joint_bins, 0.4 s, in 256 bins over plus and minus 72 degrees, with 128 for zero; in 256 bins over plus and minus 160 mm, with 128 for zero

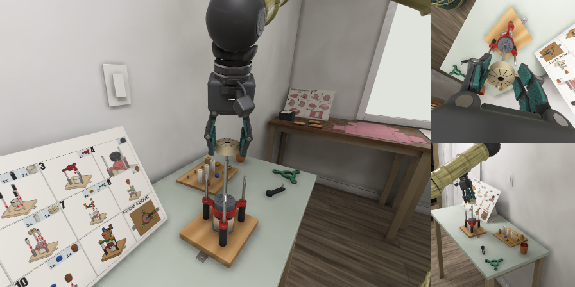R joints 120 27 47 102 -75 -74 -25, 743 -161 272, -1 -29 -96, 100 -5 0, 55. Torso joints 750. Base. Camera 769 244 423, 0 -94 -35, -100 -1 3

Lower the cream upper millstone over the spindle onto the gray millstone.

127 128 127 128 127 129 129 111 128 128 128 128
